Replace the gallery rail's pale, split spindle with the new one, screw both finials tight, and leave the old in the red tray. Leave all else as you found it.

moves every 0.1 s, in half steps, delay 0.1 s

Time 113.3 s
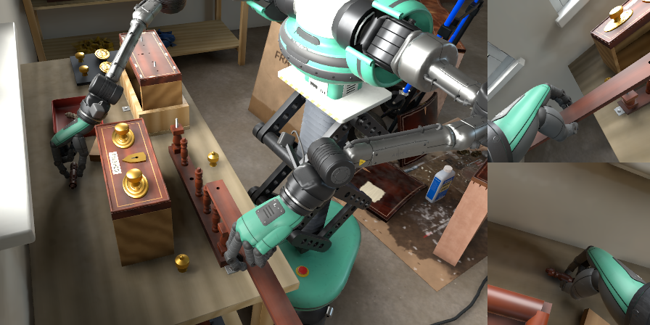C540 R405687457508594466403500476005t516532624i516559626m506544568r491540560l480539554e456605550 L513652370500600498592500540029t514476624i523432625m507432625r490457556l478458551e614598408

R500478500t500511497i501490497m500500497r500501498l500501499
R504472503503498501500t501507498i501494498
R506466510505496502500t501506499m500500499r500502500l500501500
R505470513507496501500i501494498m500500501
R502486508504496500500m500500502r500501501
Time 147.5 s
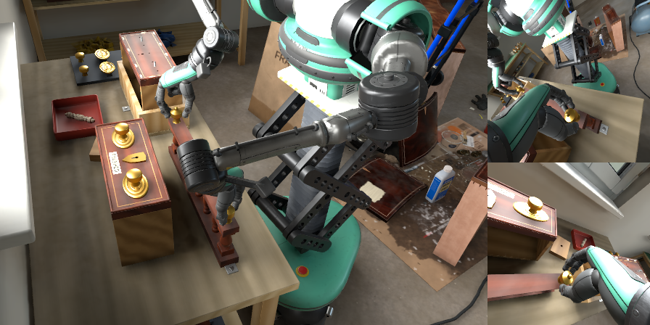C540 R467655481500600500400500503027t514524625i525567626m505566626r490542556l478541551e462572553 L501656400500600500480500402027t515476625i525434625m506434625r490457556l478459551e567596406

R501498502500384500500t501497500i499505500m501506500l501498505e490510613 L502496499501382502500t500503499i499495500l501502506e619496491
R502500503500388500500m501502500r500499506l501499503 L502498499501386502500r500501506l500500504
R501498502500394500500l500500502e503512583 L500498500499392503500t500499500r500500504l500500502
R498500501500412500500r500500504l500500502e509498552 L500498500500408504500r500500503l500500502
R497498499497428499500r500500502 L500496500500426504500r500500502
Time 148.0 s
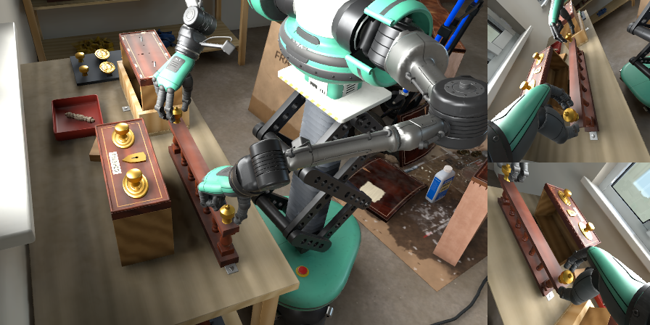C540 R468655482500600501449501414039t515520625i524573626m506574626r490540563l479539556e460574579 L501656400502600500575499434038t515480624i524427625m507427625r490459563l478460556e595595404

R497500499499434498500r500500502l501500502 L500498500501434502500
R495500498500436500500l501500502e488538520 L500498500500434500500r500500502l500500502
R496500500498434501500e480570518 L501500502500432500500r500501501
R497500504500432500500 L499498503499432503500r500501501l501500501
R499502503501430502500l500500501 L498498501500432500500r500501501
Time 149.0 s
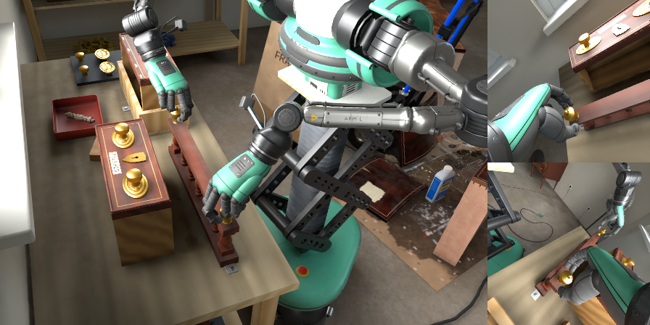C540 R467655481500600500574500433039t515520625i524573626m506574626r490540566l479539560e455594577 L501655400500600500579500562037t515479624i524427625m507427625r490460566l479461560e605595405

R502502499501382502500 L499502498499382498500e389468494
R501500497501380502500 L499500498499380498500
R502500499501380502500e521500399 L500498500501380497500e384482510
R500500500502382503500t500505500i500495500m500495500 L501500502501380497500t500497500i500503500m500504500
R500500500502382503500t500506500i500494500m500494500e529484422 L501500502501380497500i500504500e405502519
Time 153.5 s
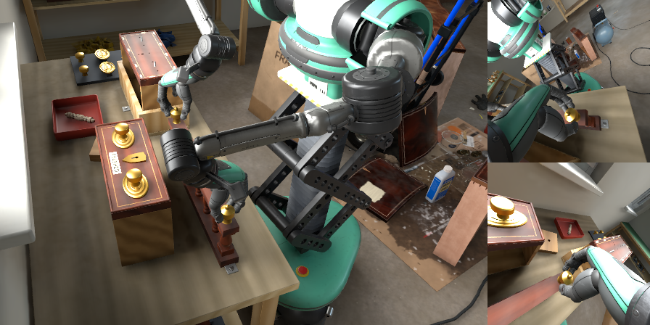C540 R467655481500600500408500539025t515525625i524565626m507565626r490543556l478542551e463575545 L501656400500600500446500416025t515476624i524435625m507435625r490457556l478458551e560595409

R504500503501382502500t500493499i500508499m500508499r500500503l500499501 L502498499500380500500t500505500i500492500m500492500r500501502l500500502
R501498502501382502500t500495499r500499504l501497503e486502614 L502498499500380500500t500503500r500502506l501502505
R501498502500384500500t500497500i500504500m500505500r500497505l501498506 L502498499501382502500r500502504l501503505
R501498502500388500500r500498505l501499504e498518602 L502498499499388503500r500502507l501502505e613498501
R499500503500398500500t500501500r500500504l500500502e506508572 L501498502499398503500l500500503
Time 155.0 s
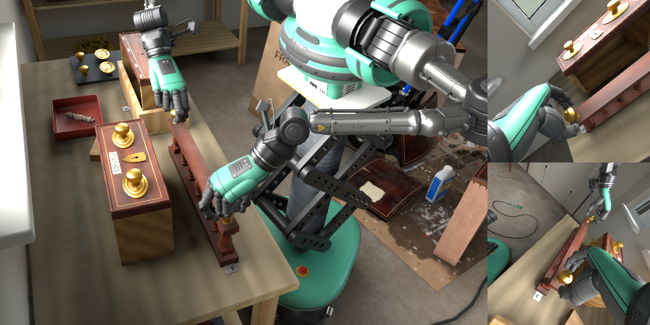C540 R467655481499600500546501411038t515520624i524573626m507574625r490540566l478540559e456591582 L501655400500600500595500530038t515480624i524426625m507427625r490460566l478461559e608595406

R500502500501390502500 L499500498500388500500
R502500499501382502500e499514393 L499500498500382500500
R502500499503380501500 L499502498501382497500
R499500498501380502500e517502392 L499500498501380497500
R500502500501382502500t500501500i499498500m500499500 L500500500501380497500i500501500m500501500
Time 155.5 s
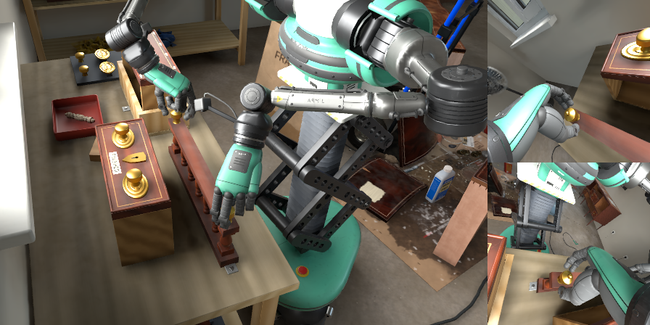C540 R468655481500600500600500500038t515520624i524573626m507574625r490540566l479540560e455597559 L501655400499600501518500598038t515480624i524426625m507427625r490460566l478461559e587589404

R500500500502382503500t500504500i499494500m500495500e527492414 L501500502501380497500t500496500i500505500m500505500
R502500499502382503500m500495500e531470425 L502502503501382497500e411500520
R499498498502416503500t500504500i500494500m500495500 L501500502501416497500t500496500i500505500m500505500
R498498501502462503500t500504500i500494500m500495500 L501498502501464497500t500496500i500505500m500505500e474494510
R498498501t500504500i500494500m500495500 L501498502i500505500m500505500
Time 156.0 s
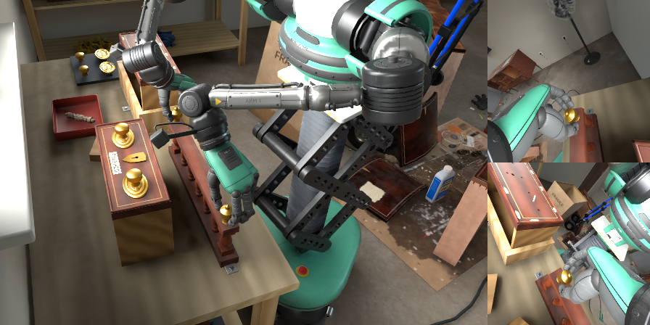C540 R468655481501600500554499584029t515524624i523567626m507569625r490540566l479540560e461594539 L501656399500600500426500567030t515476624i524431625m507432625r490460566l478461559e564589408

Rt500504500i500499500m500495500 L501496502500500500500t500496500i500505500m500505500
Rt500499500i500500499m500494500 Lt500502500i500505500m499500500
Rt500506498i499494498m500497498r500500499 L500500500t500494499i499503499m499503499
Rt501514497i499489498m499494497r500500497l500500498 Lt501486496i498506498m499506497r500500498l501500498
R498500501498516501500t502521494i498486496m499491495 L498500501500514500500t500488497i499504498m500505498r500500497
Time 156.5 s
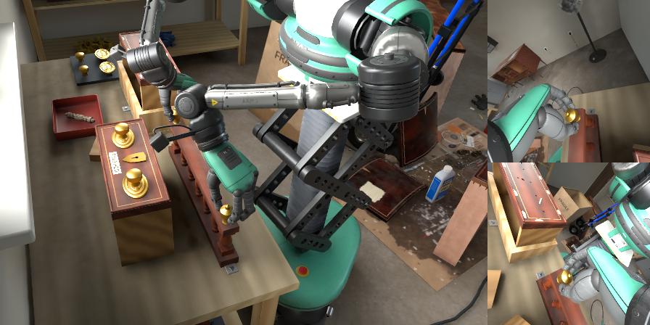C540 R468655481500600500551500586024t515526624i524566626m507564626r490540566l479540560e461593538 L501655399500600500424500565025t516475624i524436626m506435625r490460566l478461559e563588409

R498500501498560501500t502521494m499490496r500500497l501500497e487502526 L500500500500558500500l501500497
R498502501498600501500t503521494i498486496m500489496r500500497 L500500500500600500500t500488497i499506498m500505498r500500497
R498500501500618500500r500500497l501501498e474502572 L501500502500618500500t501486497i499507498m500506498r500500497l501500498e590492481
R498500501499622498500t504521493r500500497l500500498 L499500503500620500500t501484496i499508498m500507498l500500498
R498502501497622499500t505522493r500500497l500500498e478494604 L499500503500620500500t501482495i498509498m500508497r500500497l500500498e614512486
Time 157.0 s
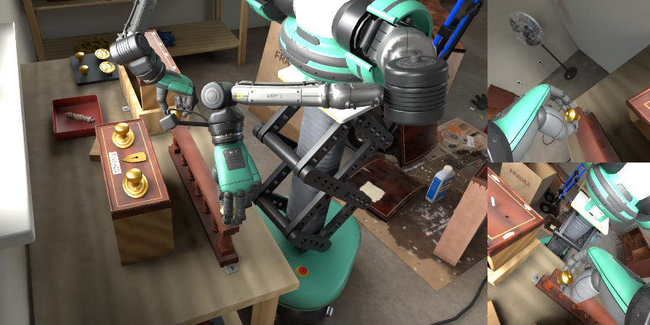C540 R468655481499600500591501541021t513527624i524564626m506564625r490540562l479540556e457594548 L501656399500600500476500597022t516473624i524436625m506436625r490460562l479461556e575587406

R497502502497620499500 L499500503501618502500t500481494i498510497m500509496l500500498
R497500502497618499500r500501497l500501498e496484608 L500500504501616502500r500499497l500499498
R497500502497614499500 L502500503499614503500l500499498
R499500503497604499500e511468581 L501500502499602503500m500510496
R499500503496592497500r500501499l500501498 L501498502501590502500t501483495r500499499l500499499
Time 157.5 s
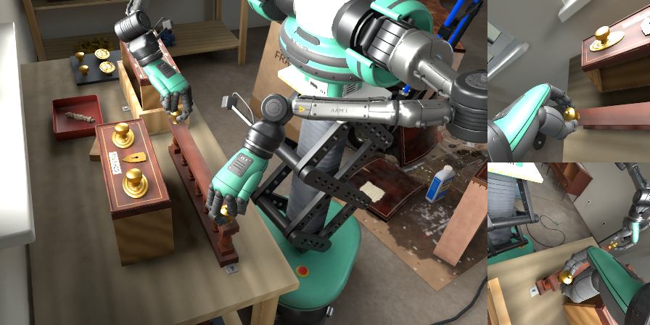C540 R467655481499600501579501438021t515528624i525564626m507564625r490540558l478541553e455591574 L501656400501600500575499566021t515471624i524435625m506435625r490460558l479460552e603593405

R499500503497582499500e518452545 L499498503501582502500
R501498502497570499500 L499498503501570502500
R501498502497560499500t504521493i497486495r499501499e521438504 L499498503500560500500r499499499l500499499
R501498502499558498500t504520494i497487496m499491496 L499498503500558500500
R504498503500558500500r500501499e522442486 L499498503502558499500
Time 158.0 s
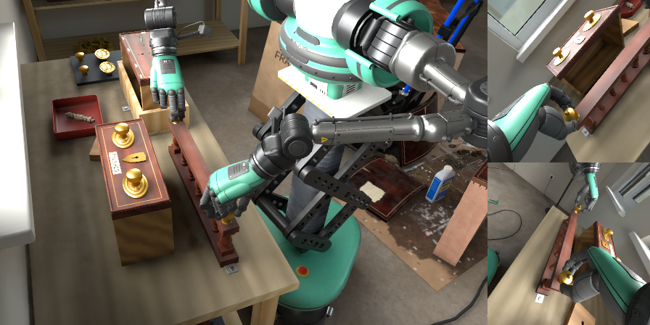C540 R467655481500600500518500402021t515528624i524564626m507563625r490541557l478542551e460578584 L501656400500600499600500501021t515472624i524436625m506435625r490459557l478459551e608596406

R504500503500558500500t504518494i498488496r500501499e508480493 L501498502502558499500
R503500501500560500500t504516496m500493497e493514499 L501498502500560500500
R501500502499560498500t504518495m500492497e485536497 L499498503500560500500
R501500502499566498500t504521494i498487496m500491496r500501500e479550491 L501500502500564500500
R501500502500588500500t504522493m500490496e477546460 L501500502500586500500
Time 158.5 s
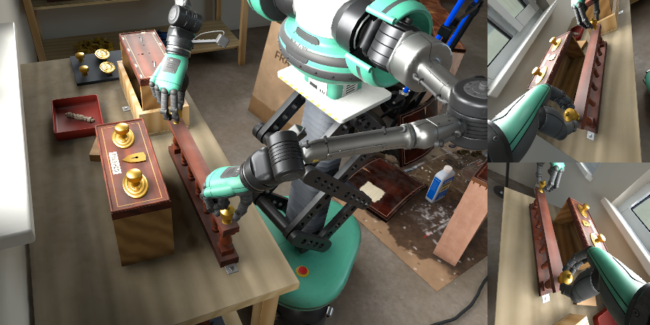C540 R467656481500600500465500406021t515527624i524564626m506563625r490543556l478542551e461574582 L501656400500600500586500449021t515472624i524436625m506436625r490458556l478458551e600596404

R501500502500610500500i498486496 L501500502500610500500
R502500499499620498500e497496392 L500500500500620500500e383498504
R502500499499622498500 L501500502500620500500t502481494r500499500
R503500501502622499500e517490380 L501500502499620498500
R501500502502622499500 L498500501497620499500
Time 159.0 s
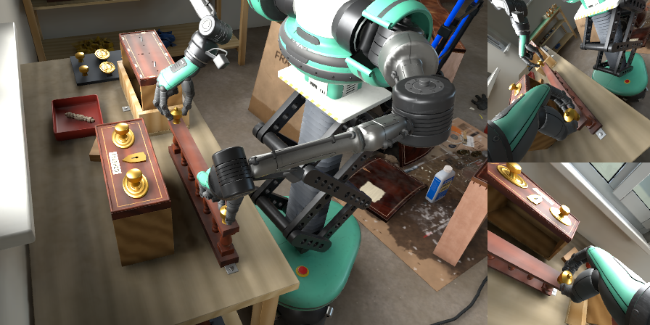C540 R467655481500600499403500476021t514527624i524563626m506563625r490543556l478542551e458579562 L501656400499600500507500400021t515473624i524437625m506437625r490458556l478458551e575596404

R501500502502622499500e524508404 L500502500497620499500e415496529
R503500501502610499500t504516496i498491497m500494497e532488422 L501500502499608498500t500486496i499506498m500505498
R502500499502560499500t501505499i499498499m500498499 L498500501498560497500t500496499i500502499m500501499
R502498499502502499500t500499500i500501500m500501500 L500500500496502497500t499500500i500499500m500499500
R500498500502442499500t501499500i500502500m500501500e496480530 L501500502497442499500t498502500i500499500m500499500
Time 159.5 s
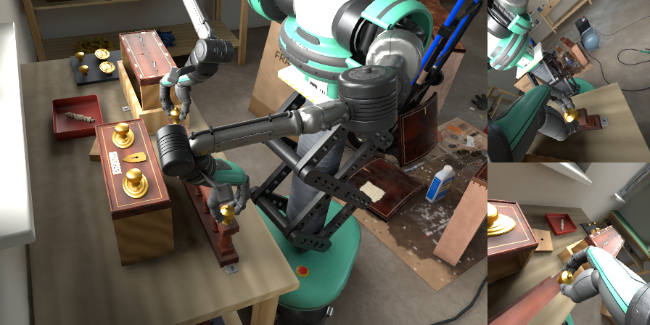C540 R467655481499600499422499563022t513526624i524563626m506563625r490543556l478542551e464577541 L501656400500600501425501434022t518473624i524436625m506437625r490457556l478458551e556595411

R500498500502402499500t501498500i500502500m500502500 L500500500500400500500t499502500i500498500m500498500e554506477
R503500501502384499500t500498500i500503500m500502500 L501500497500384500500t500502500i500498500m500497500
R503498501500382500500t500495500i500507500m500506500r500499502l500499501e481488598 L503496498500380500500t500505500i500493500m500492500r500501502l500501501e599496472
R504498503501382502500t500494500i500508500m500508500r500497503l500498504 L503498501500380500500t499504500l500502504
R504498503501382502500t501497500i500506499r500498507l501497504e488510613 L502498499500380500500t499502500i500495500r500502506l501503504
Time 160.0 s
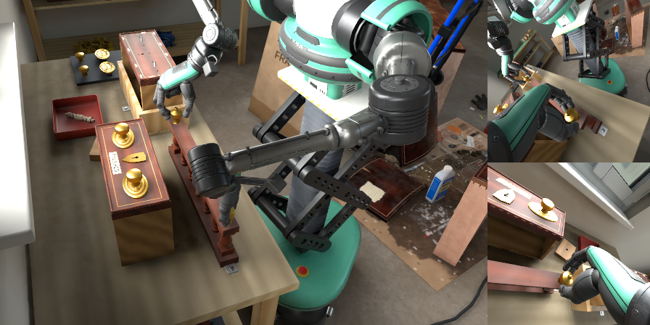C540 R467656481500600500400500496028t514523624i524567626m506566625r490543556l478542551e461572557 L500656400500600500486500401028t516477624i524433625m506434625r490457556l478458551e571596405

R501500502500386500500t501500500r500500505l501499505 L501498497499384503500m500498501r500501504l501502505
R499500503500392500500m500501500r500500503e500518594 L502498499499390503500l501500503e608496504
R498498501500408500500t500501500r500500502l500500503e508498560 L500498500499408503500r500500502l500500503
R498498501500426500500r500500502 L500498500500424504500m500499500r500500502l500500503
R497498499500434500500r500500502l500500502 L500498500501434502500r500500502l500500502
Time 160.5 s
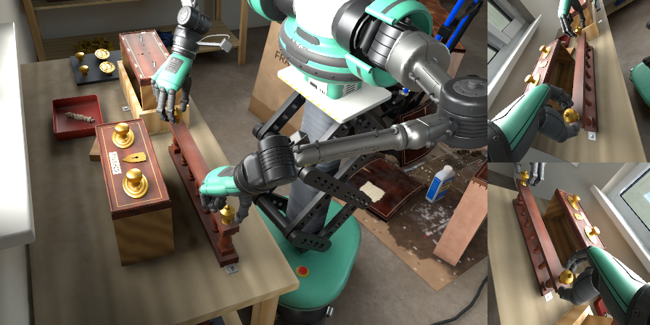C540 R468656482499600501459501409039t515520624i524574625m506574625r490541563l479539557e460574581 L501656400501600500583499444037t515480624i524427625m506427626r490459562l478461557e598595404

R497498499497436499500r500500502e494528522 L500498500501436502500r500500502l501500502
R497498499497436499500e484560520 L500498500500434500500r500500502
R498500501500434500500r500499501 L501498502500434500500
R498502501501432502500 L499500503500432500500r500500501
R498502501501426502500 L500500500500426500500
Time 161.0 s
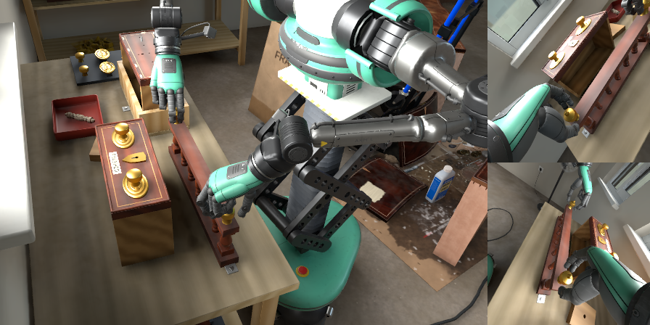C540 R467655481500600500518500402039t515520624i524574625m506574625r490541566l478539559e458583585 L501656400501600500600499502038t515480624i524427625m506426625r490459565l479461560e608596406

R500502500500418500500 L501500497500418500500
R500500500500410500500 L499500498500412500500
R500500500501400502500e488528422 L499500498500400500500
R502500499501388502500 L499500498500388500500
R501500497501382502500e502510393 L499500498500382500500e392464492
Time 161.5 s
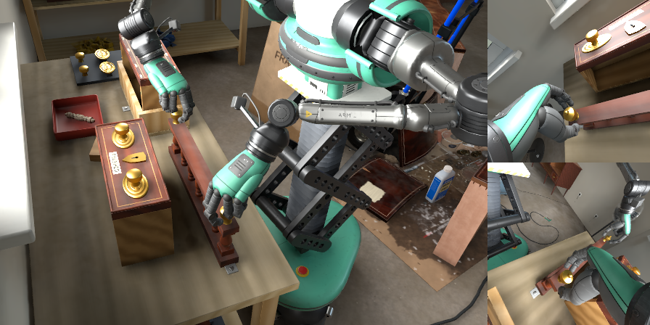C540 R467655481499600500577500436039t515520624i524574625m506574625r490540566l478539559e454595574 L501656400500600501576499564038t515480624i524427625m506426625r490459566l479461560e602594405

R501502497503380501500 L499502498499380498500
R500502500504382503500e520500392 L499498498499380498500
R500502500502382503500t500503500i500498500m500497500 L501500502501380497500t500497500i500502500m500503500
R500498500502380503500t500505500i500496500m500495500e527490418 L501498502501380497500t500495500i500504500m500505500e401502519
R502500499502388503500t500505500m500495500e529470433 L501502502503388496500i500504500m500505500e415494525
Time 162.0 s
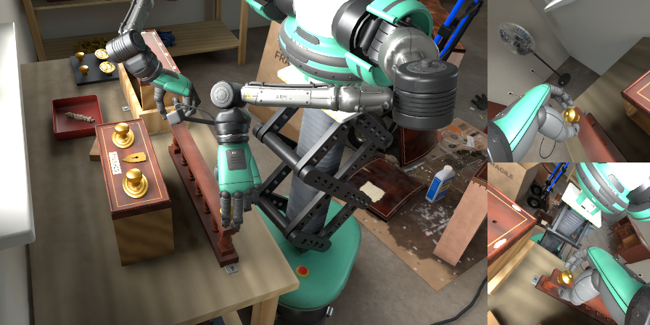C540 R467655481500600499588500548038t515521624i524573625m506573625r490540566l478539559e457597547 L501656399499600500468500595037t515479624i524428625m506427625r490459566l479461560e574589405

R500498500502430503500t500505500i500496500m500495500 L501500502502430499500t500496500i500504500m500505500
Rt500504500i500496500m500495500 L501496502500474500500t500496500i500504500m500505500
R499500503501496502500t500504500i500496500m500495500 Lt499499500i500504500m500505500
Rt500499500i500496500m500495500 Lt499501500i500504500m500505500
Ri500496501m500499500 Li500505500m500501500
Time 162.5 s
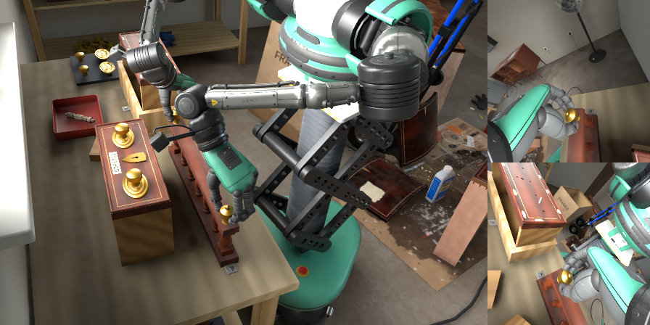C540 R468655481500600500551500586025t515526625i524567625m506565626r490540566l478539559e461593538 L501656400500600499424500565025t516474625i524434625m506434626r490459566l479461560e563588409

R500500500500508500500i500498500 L500500500502508499500t500494499i499501500m500503499
R498502501498550501500t501510498i499497499m500495498e490500519 L498500501502550499500t501485497i499504499m500506498r500500498l500500498e526486492
R498502501498594501500t501518495i498494497m500491496r500500497l501500498 L499502503500594500500t502479494i498507497m500509496r500500497
R498500501500616500500t501518495i498493497m500490496e475504569 L501500502498616501500t501484496i499506498m500507497l501500497e586488482
R500500500499622498500t502518495i499492498m499489496r500500497l501501497 L501500502500620500500t501484495i499507497m500508496r500500497
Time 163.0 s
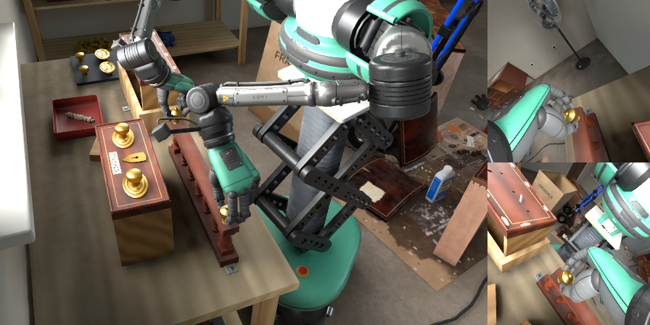C540 R467655481499600500577501563022t515527624i524565625m506565626r490540565l479539559e459594543 L501656400500600500451500587022t516473624i524436625m506436626r490459564l479461558e569586407

R500500500497622499500t503520494i499491497m499488495r500500497e477494602 L501500502500620500500t500482494i499509497m499509496r500500497l501499497
R498500501497620499500r500500497l500500498 L499500503501618502500t500480494i499510497m499511496
R498498501497618499500t502521493r500500497l500500498e495484609 L499498503501616502500t500481494r500500497l500500498e612530504
R498498501497616499500t502521494r500500497l500500498 L501498502499614503500l500500498
R498498501496606497500e510468584 L501498502499604503500i498510497r500499497l500500498
